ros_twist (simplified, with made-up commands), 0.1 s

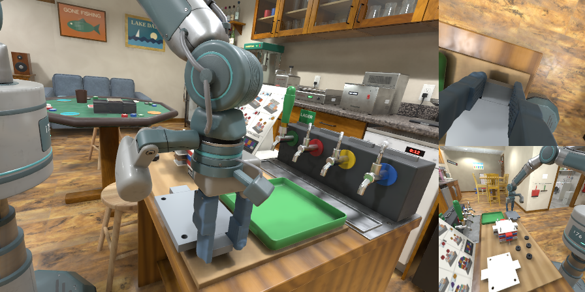R 387 -593 42, 0 -1 -100, -100 6 0, 39. Camera 228 -828 295, 53 79 -30, 84 -53 10

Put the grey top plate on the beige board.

twist: {linear: {x: -0.001, y: 0.000, z: -0.038}, angular: {x: 0.00, y: 0.00, z: 0.00}}
gripper: {position: 0.029}
